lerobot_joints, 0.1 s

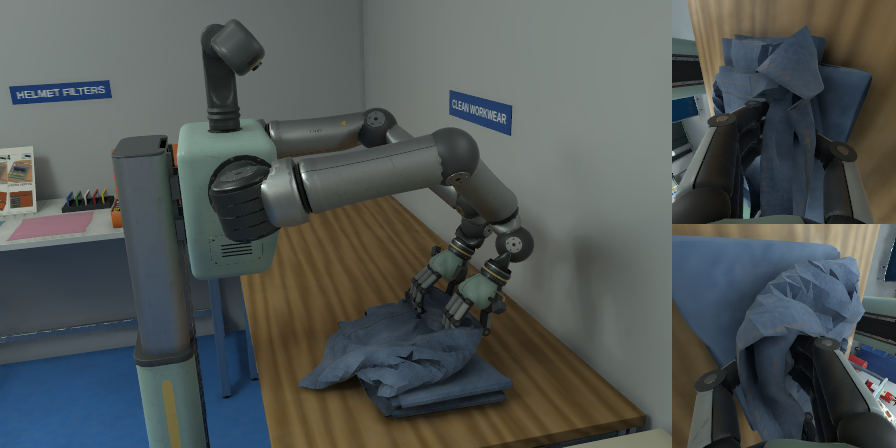R joints 104 10 -138 74 -68 54 -35, 483 -156 907, -55 1 -83, -83 0 55, 14, tips 0 -30 144, 23 -1 146, 0 2 147, -23 -3 145. L joints 100 -10 -137 62 -65 62 -24, 480 10 900, -55 2 -84, 84 1 -55, 12, tips 0 12 143, 23 -14 146, 0 -17 147, -23 -15 146. Torso joints 753. Base. Camera 16 -1238 1558, 19 93 -32, 98 -22 -5
{"right_j1.pos": 103.6, "right_j2.pos": 10.2, "right_j3.pos": -137.8, "right_j4.pos": 74.3, "right_j5.pos": -68.4, "right_j6.pos": 54.0, "right_j7.pos": -35.4, "right_grip.pos": 11, "right_thumb_x.pos": 0.0, "right_thumb_y.pos": -30.2, "right_thumb_z.pos": 144.2, "right_index_x.pos": 23.0, "right_index_y.pos": -0.6, "right_index_z.pos": 146.2, "right_middle_x.pos": 0.0, "right_middle_y.pos": 1.9, "right_middle_z.pos": 147.4, "right_ring_x.pos": -23.0, "right_ring_y.pos": -2.8, "right_ring_z.pos": 145.2, "left_j1.pos": 100.3, "left_j2.pos": -9.5, "left_j3.pos": -137.3, "left_j4.pos": 61.5, "left_j5.pos": -64.8, "left_j6.pos": 61.7, "left_j7.pos": -23.5, "left_grip.pos": 10, "left_thumb_x.pos": 0.0, "left_thumb_y.pos": 12.4, "left_thumb_z.pos": 143.0, "left_index_x.pos": 23.0, "left_index_y.pos": -14.2, "left_index_z.pos": 145.7, "left_middle_x.pos": 0.0, "left_middle_y.pos": -17.4, "left_middle_z.pos": 147.0, "left_ring_x.pos": -23.0, "left_ring_y.pos": -15.4, "left_ring_z.pos": 146.3, "t1.pos": 753.1, "forward.pos": 0.0, "left.pos": 0.0, "turn_left.pos": 0.0}

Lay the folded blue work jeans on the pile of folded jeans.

{"right_j1.pos": 103.4, "right_j2.pos": 10.4, "right_j3.pos": -138.3, "right_j4.pos": 73.9, "right_j5.pos": -68.2, "right_j6.pos": 53.9, "right_j7.pos": -35.9, "right_grip.pos": 0, "right_thumb_x.pos": 0.0, "right_thumb_y.pos": -9.7, "right_thumb_z.pos": 138.3, "right_index_x.pos": 23.0, "right_index_y.pos": -11.8, "right_index_z.pos": 140.3, "right_middle_x.pos": 0.0, "right_middle_y.pos": -12.0, "right_middle_z.pos": 140.4, "right_ring_x.pos": -23.0, "right_ring_y.pos": -11.6, "right_ring_z.pos": 140.4, "left_j1.pos": 99.9, "left_j2.pos": -10.5, "left_j3.pos": -138.0, "left_j4.pos": 60.2, "left_j5.pos": -64.5, "left_j6.pos": 62.5, "left_j7.pos": -23.7, "left_grip.pos": 0, "left_thumb_x.pos": 0.0, "left_thumb_y.pos": -4.2, "left_thumb_z.pos": 134.9, "left_index_x.pos": 23.0, "left_index_y.pos": -4.5, "left_index_z.pos": 142.0, "left_middle_x.pos": 0.0, "left_middle_y.pos": -5.4, "left_middle_z.pos": 142.3, "left_ring_x.pos": -23.0, "left_ring_y.pos": -5.8, "left_ring_z.pos": 143.0, "t1.pos": 753.1, "forward.pos": 0.0, "left.pos": 0.0, "turn_left.pos": 0.0}
